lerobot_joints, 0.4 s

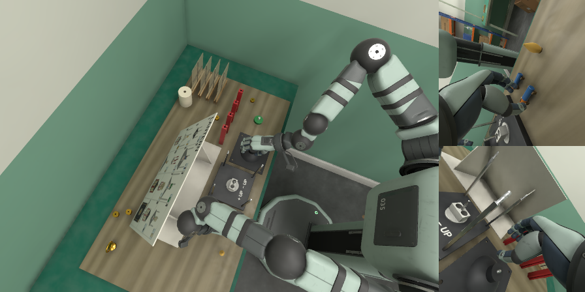R joints 112 35 48 124 33 47 -30, 504 -119 118, 23 5 -97, 95 20 24, 40, tips 13 13 104, 18 65 105, 3 66 105, -10 66 102. L joints 90 -3 17 32 60 -95 121, 507 150 50, 1 -35 -94, 100 1 1, 33, tips 13 -16 105, 20 -62 105, 5 -62 105, -9 -34 55. Torso joints 728. Base. Camera 562 222 880, 7 -38 -92, -92 -37 8
{"right_j1.pos": 112.2, "right_j2.pos": 35.2, "right_j3.pos": 47.6, "right_j4.pos": 124.0, "right_j5.pos": 33.2, "right_j6.pos": 47.0, "right_j7.pos": -30.1, "right_grip.pos": 49, "right_thumb_x.pos": 12.6, "right_thumb_y.pos": 13.2, "right_thumb_z.pos": 104.4, "right_index_x.pos": 17.7, "right_index_y.pos": 65.3, "right_index_z.pos": 105.2, "right_middle_x.pos": 3.4, "right_middle_y.pos": 65.8, "right_middle_z.pos": 105.3, "right_ring_x.pos": -10.4, "right_ring_y.pos": 66.1, "right_ring_z.pos": 102.3, "left_j1.pos": 89.7, "left_j2.pos": -3.2, "left_j3.pos": 17.4, "left_j4.pos": 32.3, "left_j5.pos": 59.9, "left_j6.pos": -94.9, "left_j7.pos": 120.9, "left_grip.pos": 41, "left_thumb_x.pos": 12.6, "left_thumb_y.pos": -16.4, "left_thumb_z.pos": 104.5, "left_index_x.pos": 19.5, "left_index_y.pos": -62.0, "left_index_z.pos": 105.0, "left_middle_x.pos": 5.4, "left_middle_y.pos": -62.3, "left_middle_z.pos": 104.8, "left_ring_x.pos": -8.5, "left_ring_y.pos": -33.7, "left_ring_z.pos": 55.2, "t1.pos": 727.8, "forward.pos": 0.0, "left.pos": 0.0, "turn_left.pos": 0.0}

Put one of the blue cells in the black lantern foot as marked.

{"right_j1.pos": 112.2, "right_j2.pos": 35.0, "right_j3.pos": 47.7, "right_j4.pos": 124.1, "right_j5.pos": 33.4, "right_j6.pos": 47.1, "right_j7.pos": -29.8, "right_grip.pos": 50, "right_thumb_x.pos": 12.7, "right_thumb_y.pos": 12.6, "right_thumb_z.pos": 104.5, "right_index_x.pos": 17.6, "right_index_y.pos": 66.0, "right_index_z.pos": 105.5, "right_middle_x.pos": 3.4, "right_middle_y.pos": 65.9, "right_middle_z.pos": 105.4, "right_ring_x.pos": -10.4, "right_ring_y.pos": 66.6, "right_ring_z.pos": 102.3, "left_j1.pos": 88.7, "left_j2.pos": -3.3, "left_j3.pos": 17.0, "left_j4.pos": 31.0, "left_j5.pos": 58.6, "left_j6.pos": -95.2, "left_j7.pos": 121.9, "left_grip.pos": 40, "left_thumb_x.pos": 12.8, "left_thumb_y.pos": -16.6, "left_thumb_z.pos": 104.5, "left_index_x.pos": 19.5, "left_index_y.pos": -62.0, "left_index_z.pos": 105.0, "left_middle_x.pos": 5.3, "left_middle_y.pos": -63.1, "left_middle_z.pos": 105.1, "left_ring_x.pos": -8.5, "left_ring_y.pos": -33.7, "left_ring_z.pos": 55.1, "t1.pos": 727.7, "forward.pos": 0.1, "left.pos": 0.0, "turn_left.pos": 0.0}
